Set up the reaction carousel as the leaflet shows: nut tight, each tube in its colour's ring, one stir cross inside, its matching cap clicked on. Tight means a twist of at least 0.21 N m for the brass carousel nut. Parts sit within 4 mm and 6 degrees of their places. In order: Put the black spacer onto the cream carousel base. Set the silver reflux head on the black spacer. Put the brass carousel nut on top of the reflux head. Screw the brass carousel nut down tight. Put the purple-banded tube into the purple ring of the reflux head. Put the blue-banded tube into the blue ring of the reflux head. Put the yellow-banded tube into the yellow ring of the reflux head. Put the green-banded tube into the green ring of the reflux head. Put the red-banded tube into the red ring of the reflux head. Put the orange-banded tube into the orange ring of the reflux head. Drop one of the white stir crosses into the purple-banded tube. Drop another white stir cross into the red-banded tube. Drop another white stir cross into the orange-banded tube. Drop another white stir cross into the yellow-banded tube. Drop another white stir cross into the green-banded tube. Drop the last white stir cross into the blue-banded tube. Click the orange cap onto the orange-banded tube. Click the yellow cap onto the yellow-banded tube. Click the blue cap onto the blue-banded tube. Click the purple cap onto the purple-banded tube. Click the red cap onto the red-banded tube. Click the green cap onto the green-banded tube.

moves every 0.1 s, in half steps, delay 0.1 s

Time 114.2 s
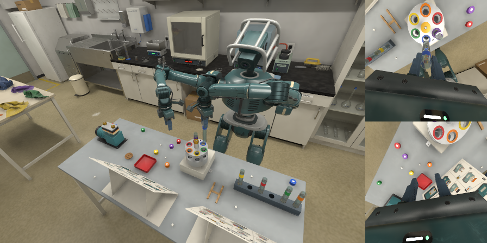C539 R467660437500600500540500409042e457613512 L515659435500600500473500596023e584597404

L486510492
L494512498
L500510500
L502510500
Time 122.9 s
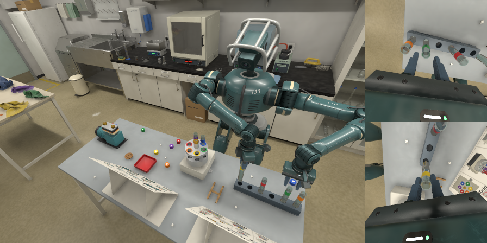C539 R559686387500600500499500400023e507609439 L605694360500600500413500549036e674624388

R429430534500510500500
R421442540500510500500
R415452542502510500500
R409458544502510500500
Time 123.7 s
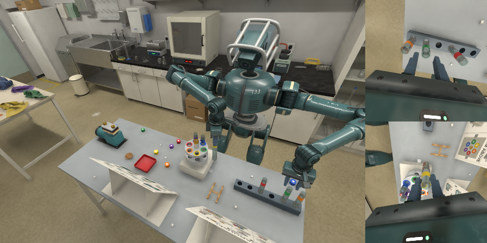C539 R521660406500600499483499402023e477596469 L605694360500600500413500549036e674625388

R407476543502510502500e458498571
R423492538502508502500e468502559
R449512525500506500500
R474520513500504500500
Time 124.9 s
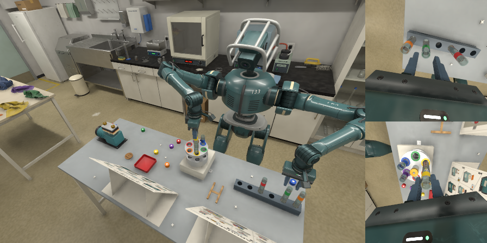C539 R504660415500600500475500403023e469598481 L605694360500600500413500549036e674625388

R500512500
R500512500
R500510500
R500510500
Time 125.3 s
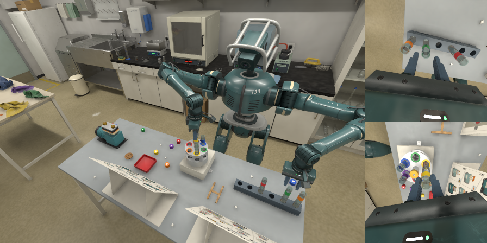C539 R504662415500600500475500403023e468599481 L605694360500600500413500549036e674625388

hold
hold
hold
R500520500
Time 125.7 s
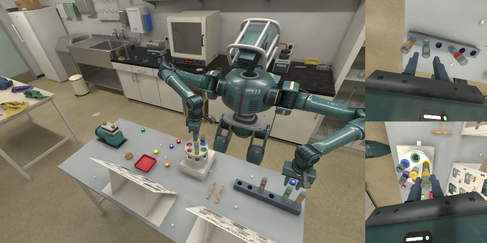C539 R504663415500600500475500403023e468599481 L605694360500600500413500549036e674625388

R500540500
R502548500
R502544500
R500532500
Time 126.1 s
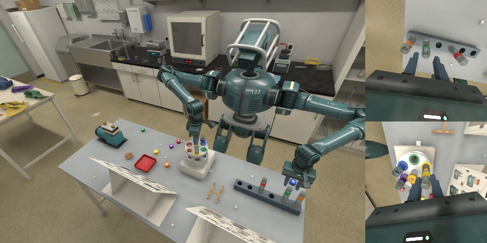C539 R504672415500600500475500403023e467602479 L605694360500600500413500549036e674625388

R500518500
R500510500
R500510500
R500510500
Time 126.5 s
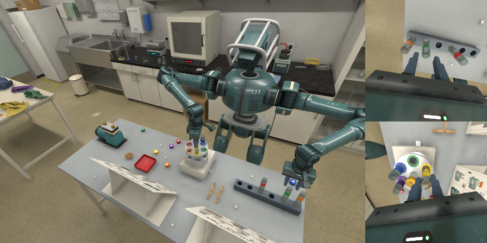C539 R504676415500600500475500403023e467604478 L605694360500600500413500549036e674625388

R500510500
hold
hold
hold
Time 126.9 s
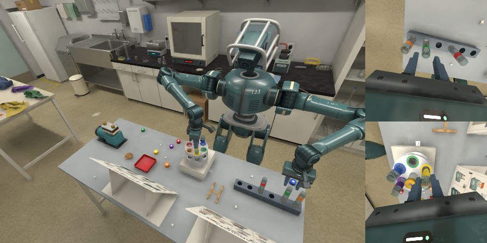C539 R504677415500600500475500403023e467604478 L605694360500600500413500549036e674625388

R500514500 L500506500500510500500
R500528500 L500512498500520500500
R500528500 L500520498502522500500
R500518500 L500526498502522500500
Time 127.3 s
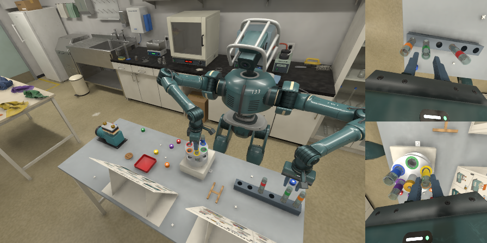C539 R504681415500600500475500403023e466606477 L605696360500600500418500557036e674625388

L500536500500514500500
R500502500 L500540500
L500526500
hold
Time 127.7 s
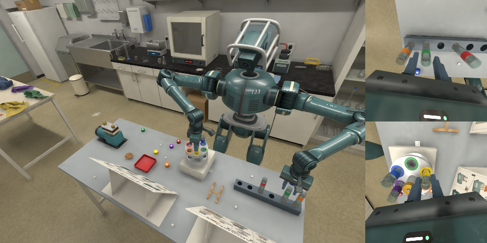C539 R504683415500600500475500403023e466607477 L605703360500600500423500564036e672627387

hold
hold
R500500500500500500514 L500500500500500500481
hold
hold
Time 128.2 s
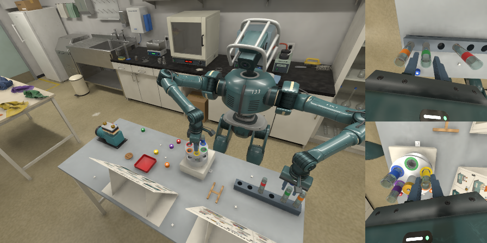C539 R504683415500600500475500403023e466607477 L605704360500600500423500564026e672628387

hold
hold
hold
R500490500 L500486500500500500492
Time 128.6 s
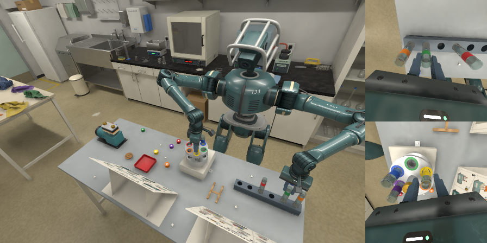C539 R504683415500600500475500403037e466607477 L605704360500600500423500564023e672628387

R500472500 L500464500
R494452504500504500500e504476516 L500436500500502500500
R484442510500508500500 L498410500500506500500
R465444519500514500500 L494396504500512500500e500466508
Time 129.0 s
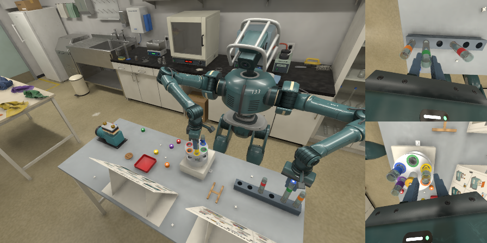C539 R503675415500600500473500404037e466604478 L605693360500600500424500565022e674626388

R441454532500520500500 L486394510500518500500e494462506
R425462542500522500500 L472398517500520500500
R421470546502524500500 L455404529500520500500
R421476546502524500500 L443418538500520498500
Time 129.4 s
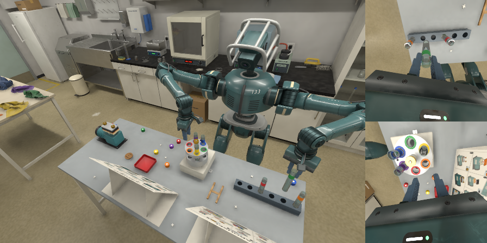C539 R489665423500600500459500409037e463602491 L601671363499600500433500574022e673618389

R421480544500522500500 L429436546500520498500
R431482538500518502500 L418454554500520500500e436454484
R449486529502514502500 L412472560500520502500e430456486
R470490517502508500500 L410484560502520502500e422464486
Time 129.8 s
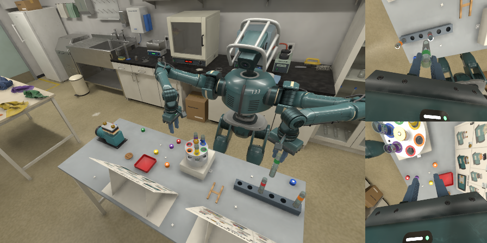C539 R474661431500600500445500416037e459606505 L585658374500600499446501584022e661609386

L410490562502522500500e416472488
L408492562500522500500e412474492
L408494562500520502500e410476498
L408494562500520502500e408478503
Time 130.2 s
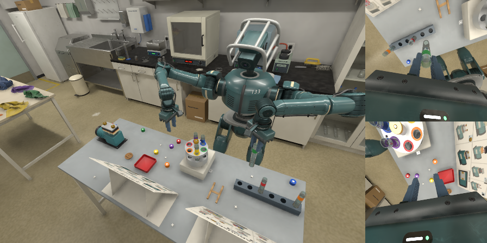C539 R471660433500600500444500417037e459607507 L562655390500600500462500592022e637600383

L408494562500520500500e404484507
L408494562500520500500e402488513
L408494562500520502500e403490519
L408492562500520502500e405494527
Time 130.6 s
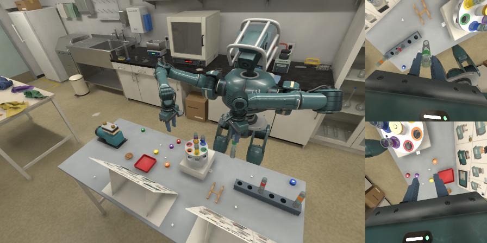C539 R471660433500600500444500417037e459607507 L545654402501600500475500597022e621597385

L408494562500522502500e405498533
L408498562500522502500e407504537
L410504560500520500500e409510542
L427516548500518500500e425514538
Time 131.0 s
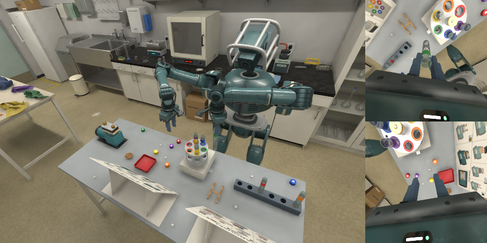C539 R471660433500600500444500417037e459607507 L522654417501600500492500600022e594598395

L451528531500514502500
L476526515500508502500
L492514504
hold
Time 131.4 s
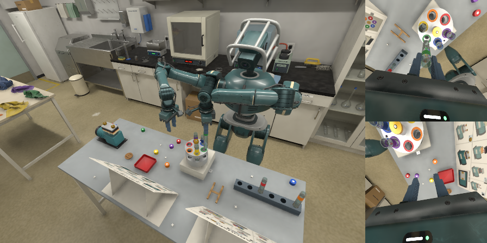C539 R471660433500600500444500417037e459607507 L515658422500600500499500600022e587600399

hold
hold
L490504500
L482508500
L486510500
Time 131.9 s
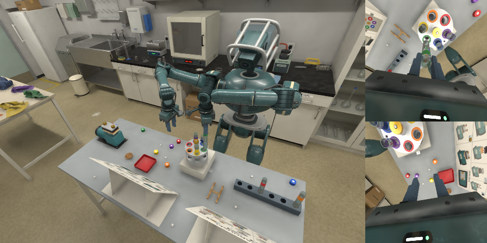C539 R471660433500600500444500417037e459607507 L515659422500600500499500600022e586601399

L494510498
L500510498
L500510500
L500512500
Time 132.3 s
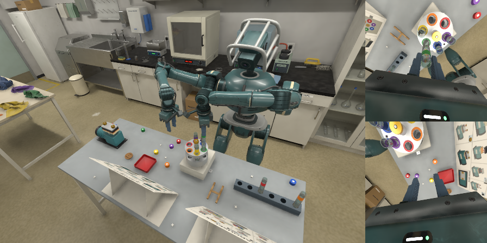C539 R471660433500600500444500417037e459607507 L513661422500600500499500600022e585602399

L500512502
hold
L502502500
hold
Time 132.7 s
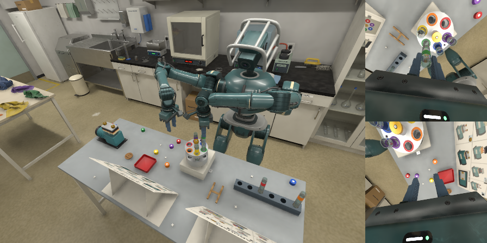C539 R471660433500600500444500417037e459607507 L513663422500600500499500600022e584603399

hold
L500520500
L500540502
L500548502
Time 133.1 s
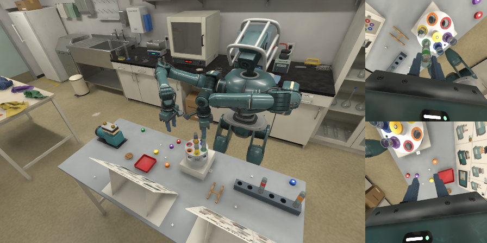C539 R471660433500600500444500417037e459607507 L513666422500600500499500600022e584605398

L500544500
L500530500
L500518500
L500510500
